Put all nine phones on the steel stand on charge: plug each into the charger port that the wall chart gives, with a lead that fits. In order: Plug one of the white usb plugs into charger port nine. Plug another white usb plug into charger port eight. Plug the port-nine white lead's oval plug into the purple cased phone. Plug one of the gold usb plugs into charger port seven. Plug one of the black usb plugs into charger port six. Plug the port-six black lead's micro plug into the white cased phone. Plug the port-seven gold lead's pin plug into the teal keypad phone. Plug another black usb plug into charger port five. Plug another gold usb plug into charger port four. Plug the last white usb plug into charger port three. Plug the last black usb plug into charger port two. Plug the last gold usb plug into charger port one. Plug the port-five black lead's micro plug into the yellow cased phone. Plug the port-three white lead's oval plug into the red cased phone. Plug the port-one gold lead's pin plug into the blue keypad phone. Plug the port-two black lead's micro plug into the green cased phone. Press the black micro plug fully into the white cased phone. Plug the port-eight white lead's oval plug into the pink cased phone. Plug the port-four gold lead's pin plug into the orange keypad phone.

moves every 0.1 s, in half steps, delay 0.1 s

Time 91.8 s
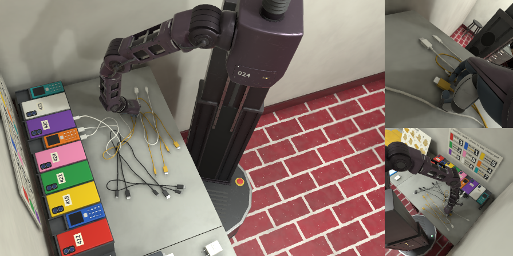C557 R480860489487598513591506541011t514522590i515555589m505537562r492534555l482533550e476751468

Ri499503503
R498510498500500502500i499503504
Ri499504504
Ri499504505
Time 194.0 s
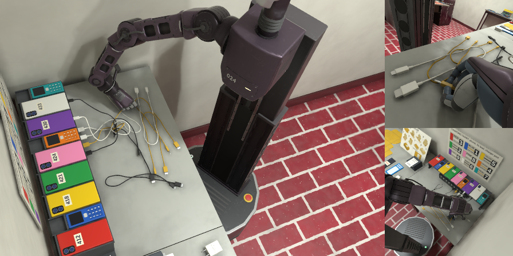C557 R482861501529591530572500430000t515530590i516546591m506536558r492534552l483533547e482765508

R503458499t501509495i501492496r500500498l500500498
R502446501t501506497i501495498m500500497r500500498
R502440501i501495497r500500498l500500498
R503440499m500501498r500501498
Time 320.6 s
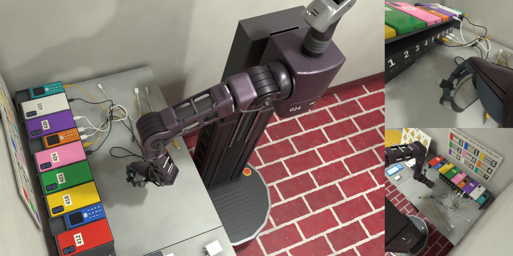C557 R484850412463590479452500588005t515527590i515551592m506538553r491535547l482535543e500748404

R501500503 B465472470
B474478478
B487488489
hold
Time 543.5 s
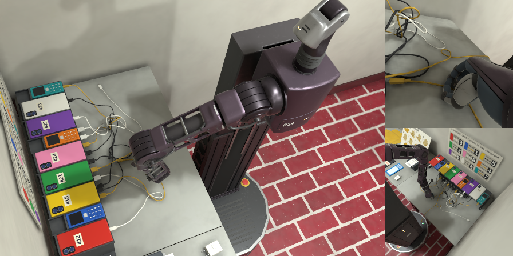C557 R498861435459591512528500596000t515533592i517543593m506537563r492534555l482533550e501759393

R556496498500494500500m500500497r500500497
R560498496500494500500t500504497m500500497l500500498
R556500498500494500500r500501498
R544500498500494500500l500501499
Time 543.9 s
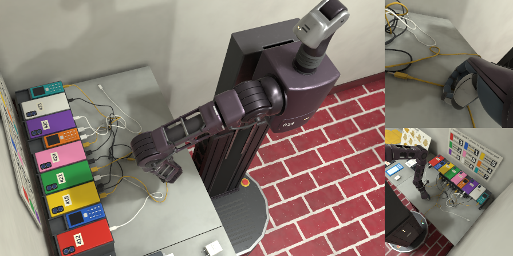C557 R508861435459591510524500597000t515533592i516543592m506537559r492533553l482533548e502762393

R534500499i501496497r500501499l500501499
R522500500
hold
R503500499t500505498
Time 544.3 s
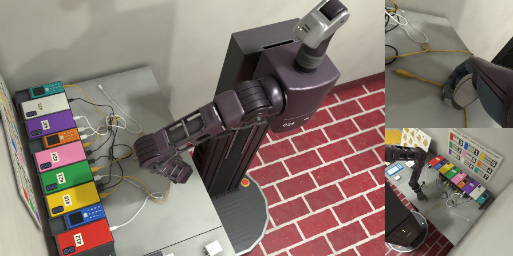C557 R515861435459591509521500598000t515532591i517542592m506537558r492534551l482534546e504764393

hold
hold
hold
Rt500501499i500500499m500500501r500500501l500500501
Rt499494499i498509499m500500503r500500502
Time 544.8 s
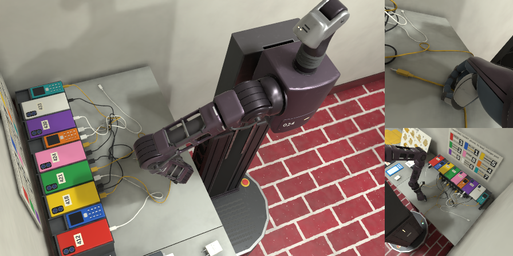C557 R515861435459591509521500598000t515533591i517543592m506537558r492534551l482534546e504764393

Rt499489499i497514499m500500505r500499503
Rt500489500i498513500l500500501
Rt500492500r500500502l500500501
Rt500497500r500500502l500500501
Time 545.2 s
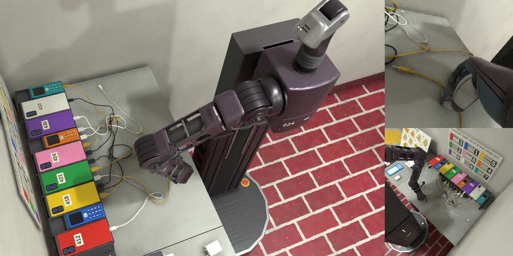C557 R515861435459591509521500598009t514524590i515555591m506537562r492534554l482534547e504764393

Ri500501500l501499503
hold
Rl500500501
R503498499
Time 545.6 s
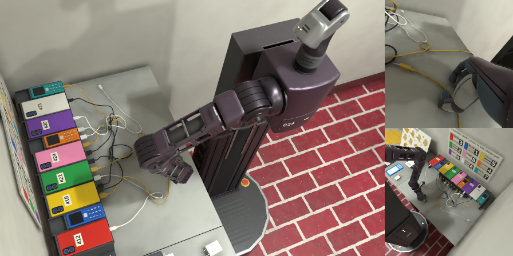C557 R515861435459591509521500598013t514521590i514557591m506537563r492534556l482533550e504764393

R503492499500496500500
R500484500500492500500l500499500
R497474501500486500500
R493466503502480501500
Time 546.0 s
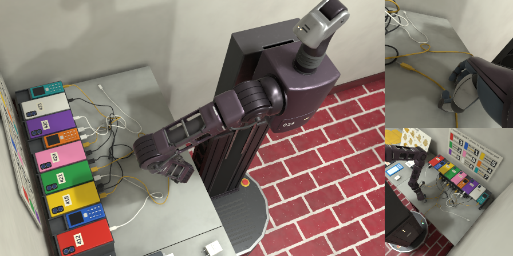C557 R515860434459591508519500598013t514521590i514558591m506537563r492534556l482533550e504764393

R485456505502474501500
R473448504499470502500
R467452507500472500500
R465460506500478500500
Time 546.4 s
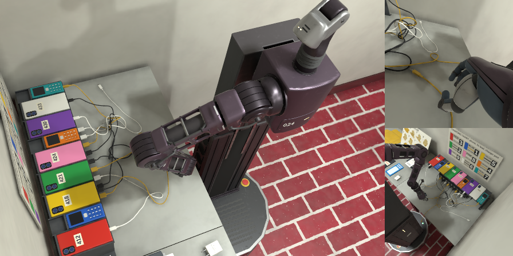C557 R512851435458591501501500600013t514521590i514558591m506537563r492534556l482532550e501758392

R467468507502486501500
R473478504
R486488503
hold
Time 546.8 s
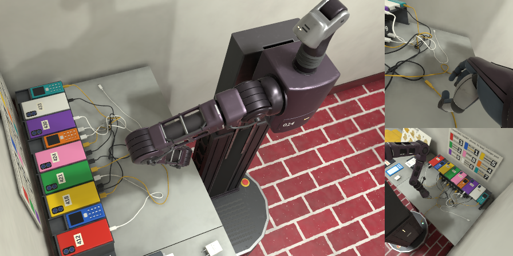C557 R505844436458591496490500600013t514521590i514558591m506537563r492534556l482532550e498752391

hold
hold
R485508505500510500500t500501500i500499500
R468518513500520500500t500504499i500496499m500500498r500500498l501501499
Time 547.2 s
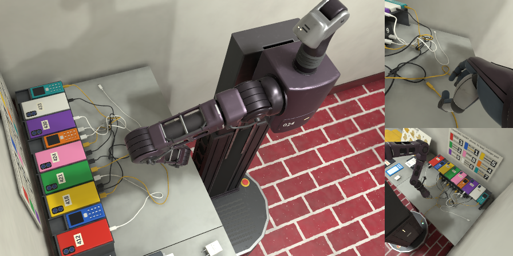C557 R504844437458591497491499600013t514521590i514558591m506537563r492534556l482532550e498752391

R456532517500528500500t500501500i500499500m499500500r500500499l501500500
R456544517500532500500t500503499i500497499m500500499r500500499l500500499
R466550511497530501500t500499500i500499500m500500501r500500501l500500501
R480550506497526501500t500502499i500497499m500500499r500500499l500501500
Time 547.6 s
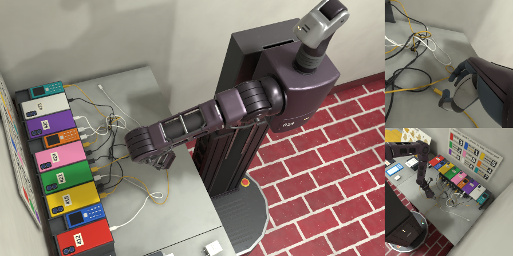C557 R495852440458591505511500599009t514524590i515555591m505537562r492534555l482533549e498752392

R492542502t500501501i500499501m500500501r500500501l500500501
R498534499500506500500t500501500i500499500m500499500r500501500
R500524500t500501501i500500501m500500501r500500501
R503516499t500501499i500498499r500500499
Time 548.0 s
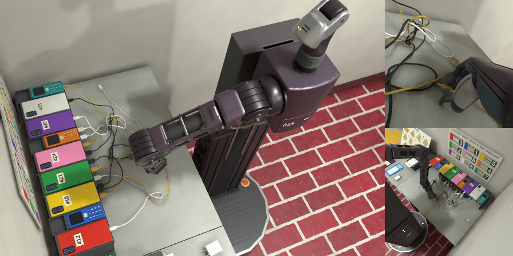C557 R492860441458590508521501598007t514525590i515554591m505536562r492534555l482533550e500758394

R503506499t500499500i500500501r499500500
Rt500500501
Rt500500501r500500501
Ri500501500
hold
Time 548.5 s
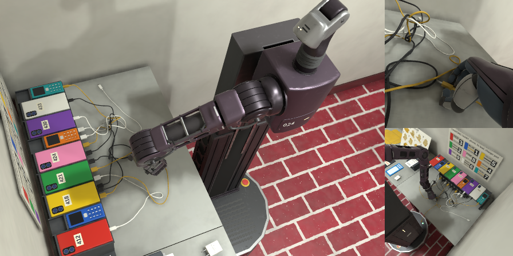C557 R492862441458591508521501598007t514525590i515553592m505537562r492534556l482533550e501760395

Rt500504500i500495500
hold
hold
Rt500503500i500495500
Ri501495500
